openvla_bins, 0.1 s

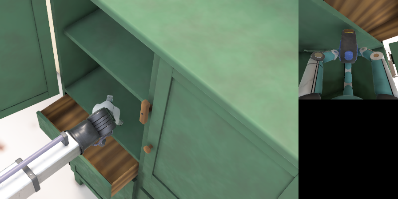R -143 41 1494, -1 -11 99, -78 -62 -8, 29, tips 0 -24 146, 21 11 145, -18 10 144. Camera 2176, 8 -58 -81

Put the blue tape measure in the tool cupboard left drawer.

112 125 131 127 119 117 26 128 128 128 128 128 128 128 128 128
